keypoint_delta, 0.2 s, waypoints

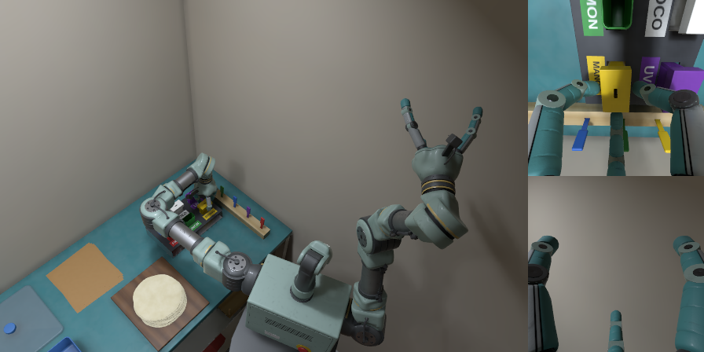R 400 552 637, 16 -18 97, 90 44 -6, 142, tips 0 -82 147, 71 41 147, -71 41 147. L -153 1425 1041, 0 100 -3, -98 1 19, 45, tips 0 31 147, 27 -16 147, -25 -14 146. Base. Camera 1533, 5 76 64, 100 -7 0

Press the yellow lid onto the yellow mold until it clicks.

R500500500i500500500m500500500 L500497501496501500504500498t500501500i501499500m498498500 B500500500
